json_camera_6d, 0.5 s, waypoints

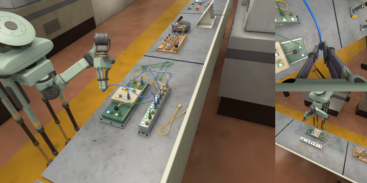R -179 -30 1001, 5 100 8, -64 9 -77, 13. Base. Camera 893, -9 -77 -63
{"arm": {"position": [-0.179, -0.030, 1.001], "rotation": [0.769, 0.010, -0.639, -0.637, 0.090, -0.766], "gripper": 0.013}, "base": [0.000, 0.000, 0.000]}

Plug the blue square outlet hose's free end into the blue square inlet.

{"arm": {"position": [-0.189, -0.028, 1.061], "rotation": [0.525, -0.190, -0.830, -0.823, 0.135, -0.551], "gripper": 0.000}, "base": [0.000, 0.000, 0.000]}
